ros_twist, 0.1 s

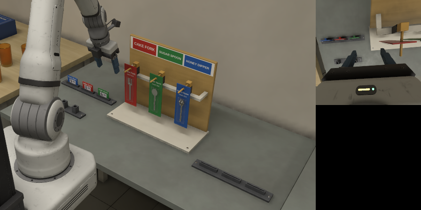R 546 120 211, 28 -3 -96, -9 -100 1, 73. Camera -557 -663 933, 74 38 -55, 48 -87 5

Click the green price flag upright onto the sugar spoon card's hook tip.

twist: {linear: {x: 0.107, y: 0.121, z: -0.186}, angular: {x: 0.02, y: 0.03, z: -0.01}}
gripper: {position: 0.073}
